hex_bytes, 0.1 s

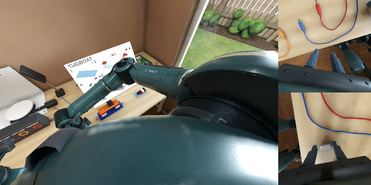R -281 552 131, 1 100 0, -79 1 61, 47. L -399 480 -44, 1 100 1, 99 -2 10, 38. Base. Head -37 54. Camera 1349, 0 80 59, 100 0 0

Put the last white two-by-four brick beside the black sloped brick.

800800800800800800F01800800800800800800A84800800800800800
